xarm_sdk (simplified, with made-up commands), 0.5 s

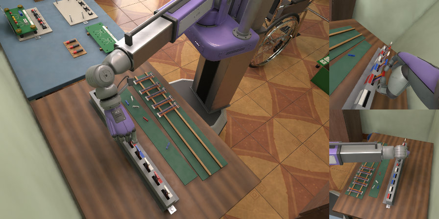R 613 439 907, -2 6 -100, -11 99 6, 3, tips 17 31 104, 18 65 105, 7 33 70, -8 29 64, -17 31 57. Base. Camera 703 803 1593, -30 -50 -81, -90 43 7
arm.set_servo_cartesian([612.8, 438.6, 907.4, 176.7, -1.0, -173.5])
arm.set_gripper_position(29)
arm.move_thumb(17.0, 30.5, 103.6)
arm.move_index(17.8, 64.9, 105.3)
arm.move_middle(6.8, 32.6, 69.8)
arm.move_ring(-7.9, 28.9, 64.3)
arm.move_little(-17.1, 30.8, 57.1)
base.move(0.0, 0.0, 0.0)

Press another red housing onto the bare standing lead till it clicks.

arm.set_servo_cartesian([611.9, 438.5, 897.5, 176.8, -0.9, -173.4])
arm.set_gripper_position(5)
arm.move_thumb(17.9, 43.2, 98.4)
arm.move_index(20.2, 51.4, 98.1)
arm.move_middle(6.7, 32.7, 70.3)
arm.move_ring(-7.9, 29.3, 63.3)
arm.move_little(-16.1, 30.8, 57.8)
base.move(0.0, -0.2, 0.0)
